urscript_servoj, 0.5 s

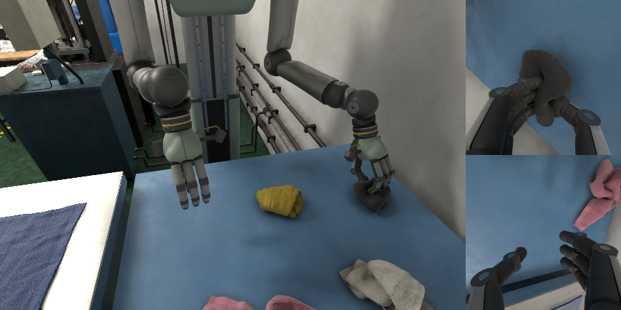R joints 1 2 -14 110 -9 -88 15, 524 -126 981, 37 6 -93, 92 14 37, 50, tips 0 -35 145, 23 32 146, 0 33 147, -23 33 146. L joints -7 -3 18 100 1 -64 1, 504 374 879, 45 14 -88, -82 -32 -47, 10, tips 0 13 144, 23 -10 146, 0 -15 148, -23 -11 146. Torso joints 936. Base. Camera 904 -99 1378, -77 14 -62, 19 98 -2
servoj([0.0130, 0.0356, -0.2480, 1.9219, -0.1538, -1.5445, 0.2534]) # right
rq_move(155) # right
set_thumb([0.000, -0.035, 0.145]) # right
set_index([0.023, 0.032, 0.146]) # right
set_middle([0.000, 0.033, 0.147]) # right
set_ring([-0.023, 0.033, 0.146]) # right
servoj([-0.1207, -0.0590, 0.3177, 1.7440, 0.0233, -1.1209, 0.0159]) # left
rq_move(234) # left
set_thumb([0.000, 0.013, 0.144]) # left
set_index([0.023, -0.010, 0.146]) # left
set_middle([0.000, -0.015, 0.148]) # left
set_ring([-0.023, -0.011, 0.146]) # left
set_torso([0.936])
set_base([0.000, 0.000, 0.0000])

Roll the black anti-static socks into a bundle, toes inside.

rq_move(154) # right
set_index([0.023, 0.033, 0.146]) # right
set_middle([0.000, 0.033, 0.146]) # right
servoj([-0.0421, -0.0250, 0.3111, 1.7058, 0.0348, -1.3268, 0.0176]) # left
rq_move(255) # left
set_thumb([0.000, 0.007, 0.142]) # left
set_index([0.023, -0.008, 0.145]) # left
set_middle([0.000, -0.008, 0.145]) # left
set_ring([-0.023, -0.009, 0.145]) # left
set_base([0.000, 0.000, 0.0003])
